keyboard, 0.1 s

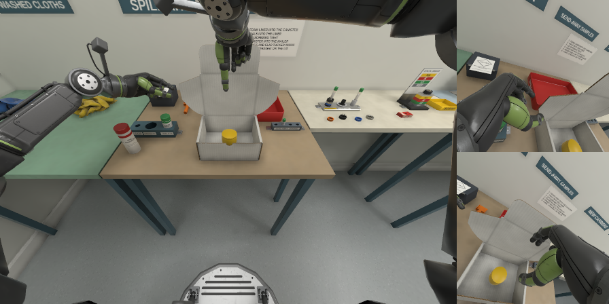R 0 161 440, 2 98 20, 15 -20 97, 70, tips 15 4 125, 24 89 126, 6 89 125, -10 40 66, -22 39 59. L -203 245 530, 87 47 14, 15 0 -99, 24, tips 15 -20 125, 15 -74 125, 6 -43 74, -10 -41 66, -22 -39 60. Base. Head 0 46. Camera 1259, 0 72 69, 100 0 0

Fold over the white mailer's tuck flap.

R> a1 r19 w10 i2 q1 x1
